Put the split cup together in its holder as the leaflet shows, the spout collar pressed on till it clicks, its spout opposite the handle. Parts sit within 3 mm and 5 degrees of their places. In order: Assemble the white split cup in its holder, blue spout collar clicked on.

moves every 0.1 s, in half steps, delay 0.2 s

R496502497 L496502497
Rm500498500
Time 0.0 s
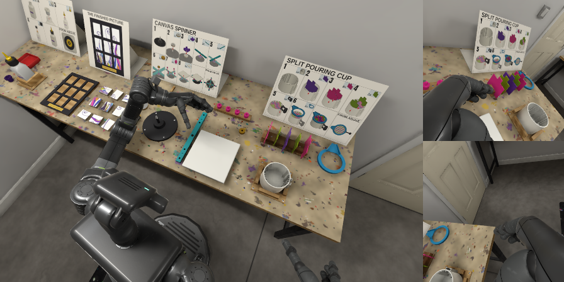C562 R553634248513565575587528460096t515488623i521606624m504606625r487607622l472604602e524650162 L487659361561546436433487427096t515512623i521394624m504394625r487393622l472396602e396699369

Ri498500500m500481499r500489501l500498501
Ri496500500m500456485r500458494l502476507 L497500499
Ri495500500m502445462r502437467l506446496
Rm502459456r503449447l507439468
Ri498500500m502482469r502476456l505461455
Rl501489465
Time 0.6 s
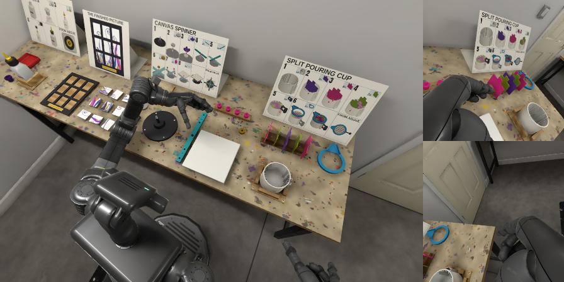C562 R553634248513565575587528460076t515488623i517605624m505553599r488550603l476563606e524650162 L487659361561546436433487427096t515512623i521394624m504394625r487393622l472396602e396699369

Rm500499494r500500496l500501484
Ri500499500m500500495r500501496
R505508509501494497500t500506501i500494501r500501496l501500497
R515520523501486493500t500511501i500489501
R530536541501478490500t500512501i500485501
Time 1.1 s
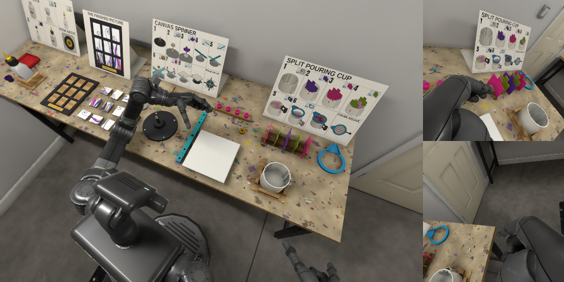C562 R553634248513565575587528460071t515488623i516604624m506544575r490540568l478539561e524650162 L487659361561546436433487427096t515512623i521394624m504394625r487393622l472396602e396699369

R542548554499470487500t500513500i500486500
R547556563500466484500t500513500i500487500
R548558565499466482500t500513500i500487500e577574551
R544556567499466482500t500513500i500494500e551556538
R541554569497466479500t500504500i500495500
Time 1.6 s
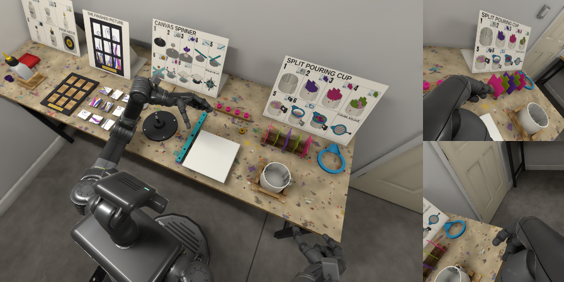C562 R562644261502564576597518482041t515508624i516583625m506544574r490540566l479539560e537662168 L487659361561546436433487427096t515512623i521394624m504394625r487393622l472396602e396699369

R539552570498468476500t500503500i500497500
R540554572498468476500t500502500
R541552573495470475500t500503500
R537550574494472473500t500505499i500494499l500500499
R533548575492472473500t501515497i501483497m500500497r500500497l500500498
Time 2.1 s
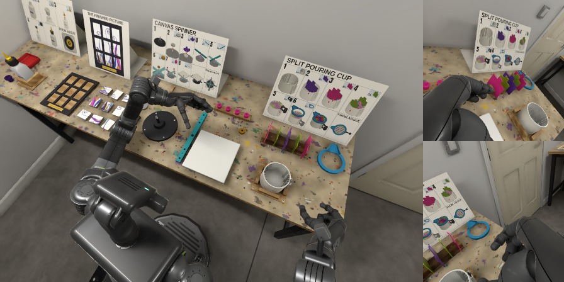C562 R573657280491567574599500512028t515516624i516575625m506544574r490540566l479539560e543669172 L487659361561546436433487427096t515512623i521394624m504394625r487393622l472396602e396699369

R531546576492474473500t500504500i500496500m501500500r500500499l500500499
R528544578491476471500t500496501i499506501m500500501r500500501
R525540578489476472500l500500501
R521536578486478471500
R516534578483480470500
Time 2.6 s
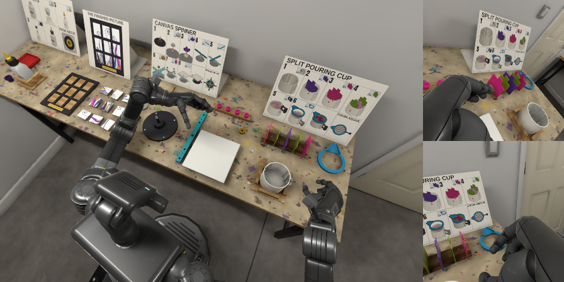C562 R581669300491575566591479536021t515521624i515571625m506544574r490540566l479539559e554677186 L487659361561546436433487427096t515512623i521394624m504394625r487393622l472396602e396699369

R512532578482480471500e532540610
R509528577480482472500
R506524577477482472500
R502522577475484472500
R501518575476484474500
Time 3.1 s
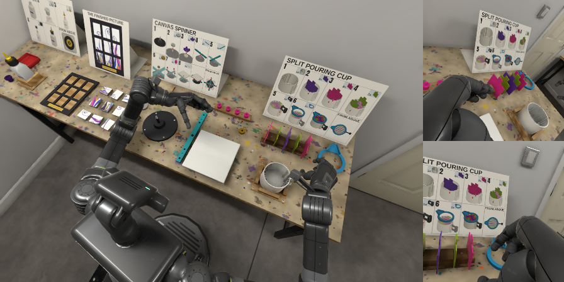C562 R586678319500586552576466556026t515518624i515575625m506544574r490540566l478539560e562687209 L487659361561546436433487427096t515512623i521394624m504394625r487393622l472396602e396699369

R498516574475486475500
R494514575472486474500
R490512572470488475500
R488510569469488478500
R487508567469490481500
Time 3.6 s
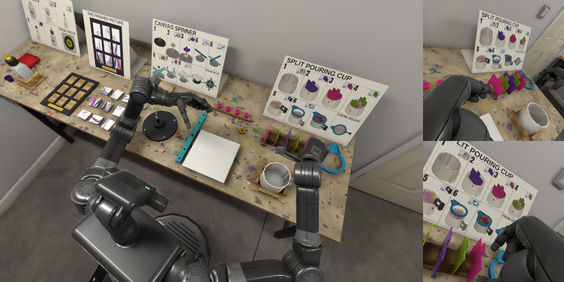C562 R587682338514594531559467574026t515518624i515575625m506544574r490540566l478539560e564687234 L487659361561546436433487427096t515512623i521394624m504394625r487393622l472396602e396699369

R486506565469490481500
R483504564467490482500
R482504563467490482500
R482506563468490484500
R484516550473492485500
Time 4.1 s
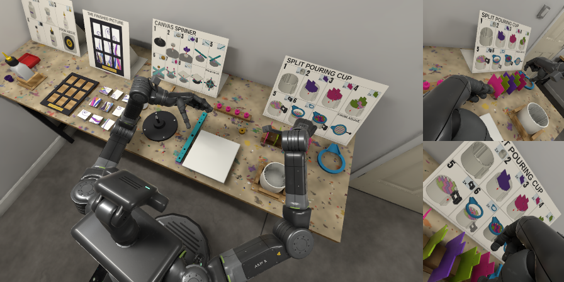C562 R585684353527596508548480586026t515518624i515575625m506544574r490540566l478539560e559680257 L487659361561546436433487427096t515512623i521394624m504394625r487393622l472396602e396699369

R488530532482496489500
R495530512493498495500
R498518501
hold
hold
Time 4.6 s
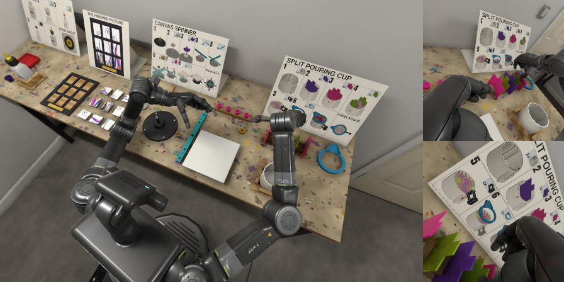C562 R583689364537592490541494591026t515518624i515575625m506544574r490540566l478539560e551675272 L487659361561546436433487427096t515512623i521394624m504394625r487393622l472396602e396699369

hold
E497498
E479488
E449470
E415450
E390436
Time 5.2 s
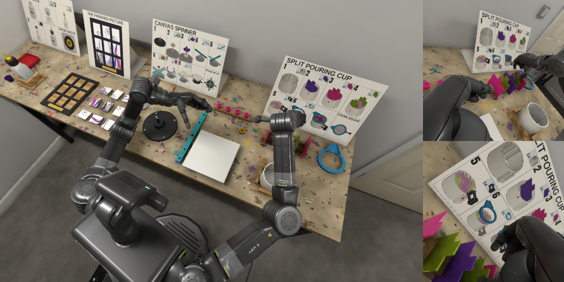C562 R583689364537593490541493591026t515518624i515575625m506544574r490540566l478539560e551675272 L487659361561546436433487427096t515512623i521394624m504394625r487393622l472396602e396699369

E380430
E389435
E414450
hold
hold
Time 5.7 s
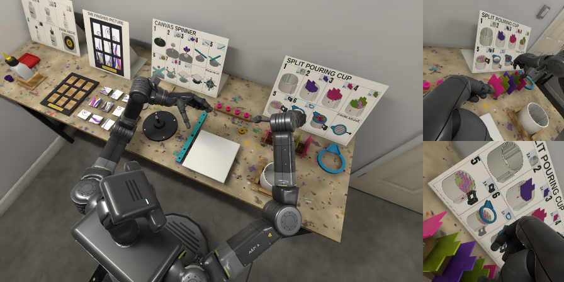C562 R583689364537593490541493591026t515518624i515575625m506544574r490540566l478539560e551675272 L487659361561546436433487427096t515512623i521394624m504394625r487393622l472396602e396699369

hold
hold
hold
hold
hold
R499514497
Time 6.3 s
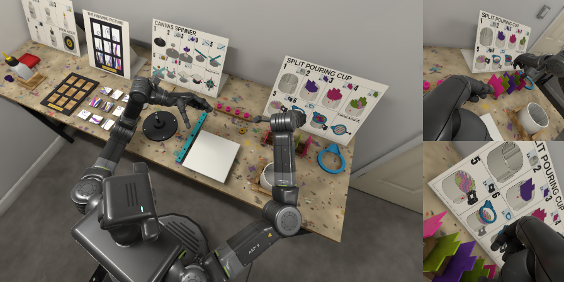C562 R583689364537593490541493591026t515518624i515575625m506544574r490540566l478539560e551675272 L487659361561546436433487427096t515512623i521394624m504394625r487393622l472396602e396699369

R501530498
R504540499e494516513
R505540497e494514513
R503536497
R499530497
R497520497
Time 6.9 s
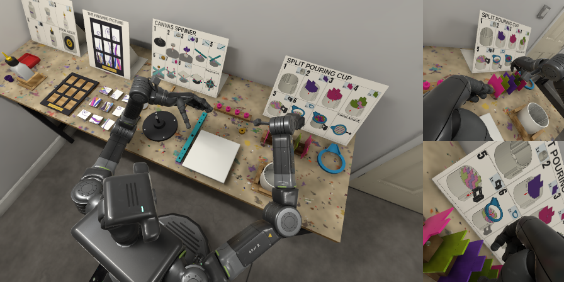C562 R584696365537593490541493591026t515518624i515575625m506544574r490540566l478539560e552678271 L487659361561546436433487427096t515512623i521394624m504394625r487393622l472396602e396699369

hold
hold
hold
Rt500506500i500495500
hold
Ri500495500
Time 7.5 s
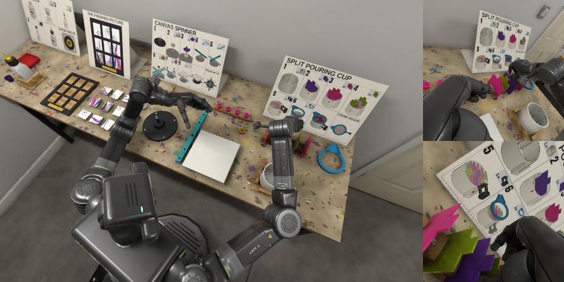C562 R584700365537593490541493591026t515518624i515575625m506544574r490540566l478539560e552680270 L487659361561546436433487427096t515512623i521394624m504394625r487393622l472396602e396699369

R497500495t500505500i500495500
Ri500495500
Rt500504500i500495500
Rt500504500i500495500
Rt500505500i500497500
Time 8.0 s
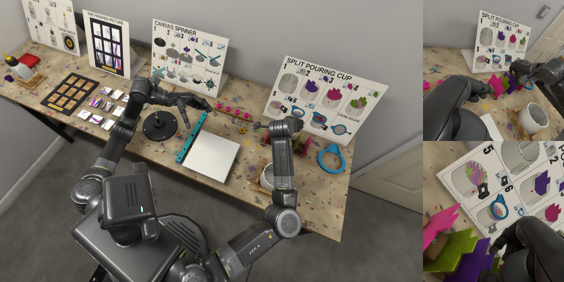C562 R584700364537593490541493591014t516526625i515567626m506544574r490540566l478539560e552680270 L487659361561546436433487427096t515512623i521394624m504394625r487393622l472396602e396699369

Rt500503499i500496499r500500499
Rt500507498i501492498m500500497r500500498l501500498
Rt501511496i502488496r500500497
Rt501511497m500500497r500500497l501501497
Rt501512497i502488497m500500497r500500497
Ri501489497m500500497r500500497l501500498
Rm500500497r500500497l500500498
hold
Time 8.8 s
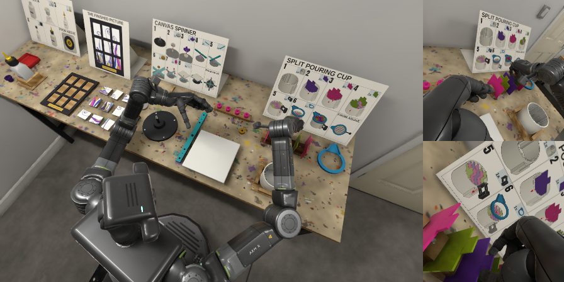C562 R584700364537593490541493591011t515528624i516564625m506544571r490540563l479540556e552680270 L487659361561546436433487427096t515512623i521394624m504394625r487393622l472396602e396699369

Rm500500497r500501497l500500498
hold
Rm500500497r500501497l500501498
hold
R496500494m500501498r500501498l500501498
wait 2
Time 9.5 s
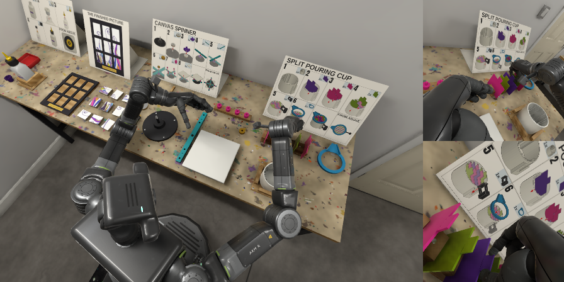C562 R584700364537593490541493591011t515528624i515564625m506544565r490541557l478541552e552680270 L487659361561546436433487427096t515512623i521394624m504394625r487393622l472396602e396699369

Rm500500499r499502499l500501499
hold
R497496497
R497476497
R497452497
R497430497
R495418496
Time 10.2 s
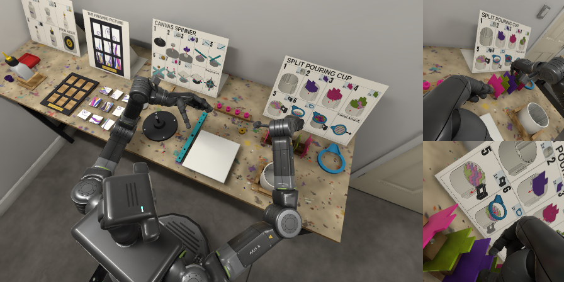C562 R584697364537593490541493591011t515528624i515564625m506545563r490543556l478542551e552680270 L487659361561546436433487427096t515512623i521394624m504394625r487393622l472396602e396699369

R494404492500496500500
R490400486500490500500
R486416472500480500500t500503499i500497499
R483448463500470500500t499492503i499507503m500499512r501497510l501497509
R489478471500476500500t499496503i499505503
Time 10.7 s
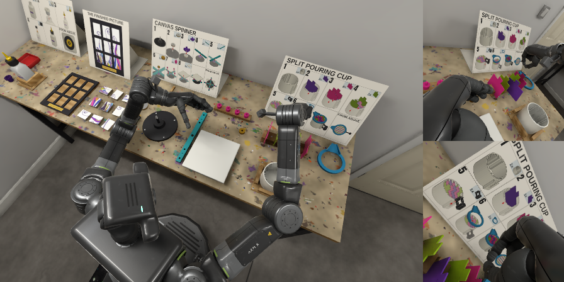C562 R583674363537593492537493593000t516539621i517554622m506545563r490543556l478542551e550668273 L487659361561546436433487427096t515512623i521394624m504394625r487393622l472396602e396699369

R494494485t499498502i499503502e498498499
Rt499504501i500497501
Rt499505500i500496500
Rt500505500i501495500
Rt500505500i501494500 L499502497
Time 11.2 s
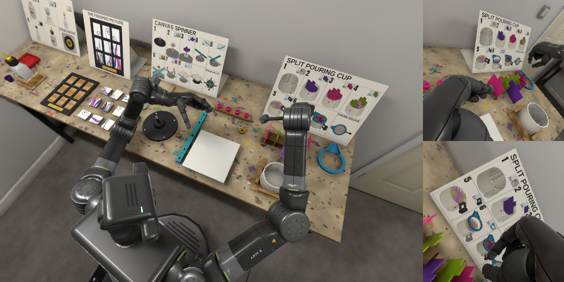C562 R581670359538592497524493597000t515536624i516558625m506543574r491540565l479539559e552666268 L487659361561546436433487427096t515512623i521394624m504394625r487393622l472396602e396699369

Rt500494500i499505500
R497500497t500488500i498512500
R497498497t500483500i498517500
R497496497t500483500i499517500
R494504494503502499500
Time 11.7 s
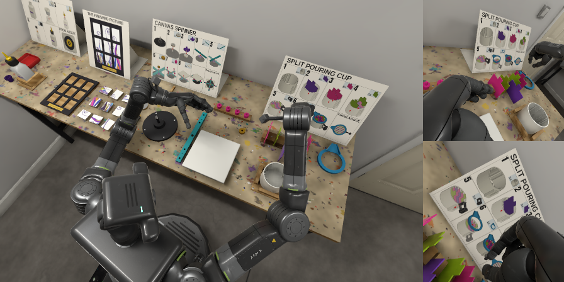C562 R581670359538593497525493597000t515535625i516558626m506544575r491540566l479539559e552666268 L487659361561546436433487427096t515512623i521394624m504394625r487393622l472396602e396699369

R492526487504506499500
R490552480504512499500
R488572473506520500500
R485580470509522499500
R486580472511520499500
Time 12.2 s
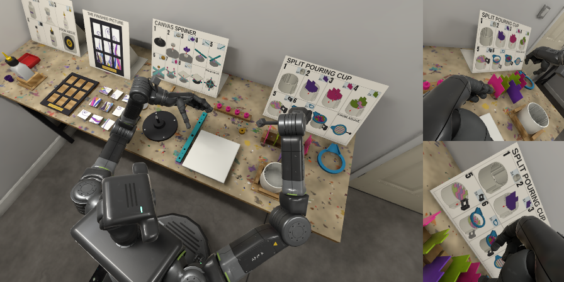C562 R580676356538592497530490595026t515519625i515575626m506544575r491540566l479539559e554669265 L487659361561546436433487427096t515512623i521394624m504394625r487393622l472396602e396699369

R489572477508516501500
R492558485504510501500
R494540492 L497500497
R497520497
hold
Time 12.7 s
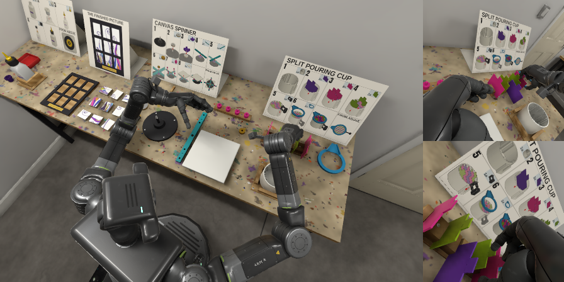C562 R578693351538592498543485589026t515518625i515575626m506544575r491540566l479539559e559682257 L487659361561546436433487427096t515512623i521394624m504394625r487393622l472396602e396699369

hold
hold
R496512499
R496524499e497506509
R496530499e496512507
R496524499
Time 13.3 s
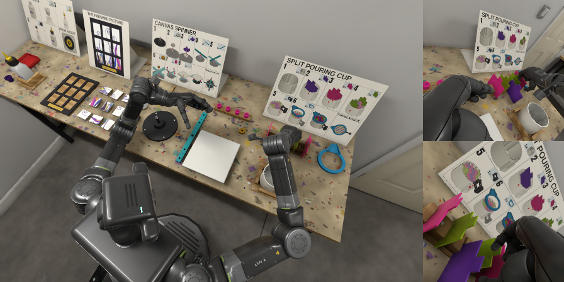C562 R578696351538593497543485589026t515518625i515575626m506544575r491540566l479539559e559684257 L487659361561546436433487427096t515512623i521394624m504394625r487393622l472396602e395699369

R496516499503500499500
hold
hold
hold
Rt500506500i500494500
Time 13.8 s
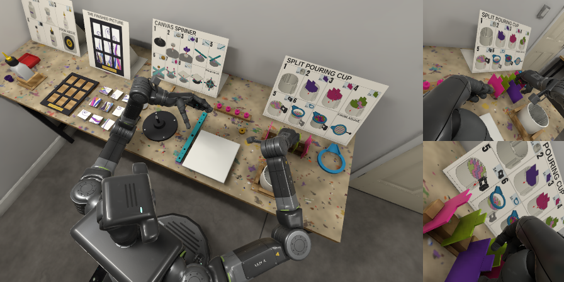C562 R578701351538592498543484589026t515518625i515575626m506544575r491540566l479539559e559686255 L487659361561546436433487427096t515512623i521394624m504394625r487393622l472396602e395699369

hold
Rt500506500i500494500
Rt500505500i500493500
Rt500505500i500493500
Rt500504500i500493500
Rt500501499i500497499
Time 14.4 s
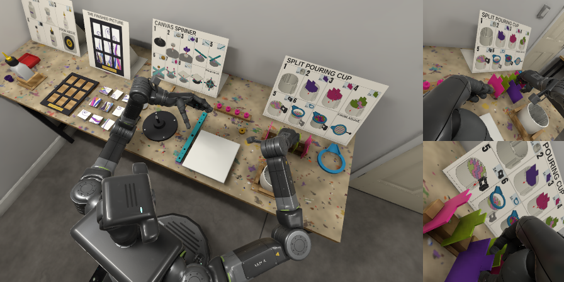C562 R578701351538592498543484589014t515526625i515567626m506544575r491540566l479539559e559686255 L487659361561546436433487427096t515512623i521394624m504394625r487393622l472396602e395699369

Rt501505499i501493498m500500499l500500499
Rt501510498i502490497m500500497r500500498l500500498
Rt501513497i502489497r500500497l501500497
Rm500500497
Rt501513497i501488497m500500497r500500497l501501497
